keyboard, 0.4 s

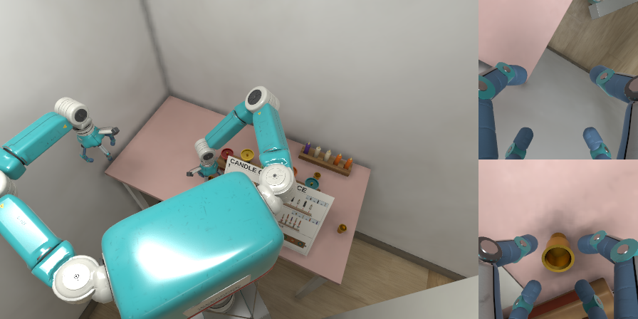R -132 1115 626, 1 100 0, 20 0 98, 53, tips 0 -34 123, 32 0 123, 0 32 123, -33 0 123. L -499 843 579, 0 100 1, 77 1 -63, 78, tips 0 45 123, 45 0 123, 0 -45 123, -45 0 123. Base. Camera 1177, 0 84 54, 100 0 0

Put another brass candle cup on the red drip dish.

R> f21 w1 x13 thumb 0 5 0 index -5 0 0 middle 0 -6 0 ring 5 0 0
